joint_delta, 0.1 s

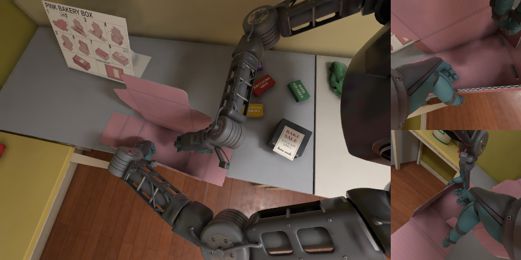R joints 63 -6 -90 85 27 -85 81, 446 203 893, 0 0 -100, 98 20 0, 96, tips 15 -13 123, 21 106 124, 4 106 126, -13 107 121. L joints 58 33 -66 56 82 -66 -55, 625 268 805, -10 26 -96, -34 90 28, 48, tips 15 -14 124, 21 -76 125, 4 -78 125, -12 -74 122. Torso joints 609. Base. Camera 349 318 1545, 17 -28 -95, -95 -29 -9

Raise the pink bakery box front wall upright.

R501522493545517534443500t500500500i500500500m500500500r500500500 L496499493498492500503502t500500500i500497501m500500501r500500500 B500500500
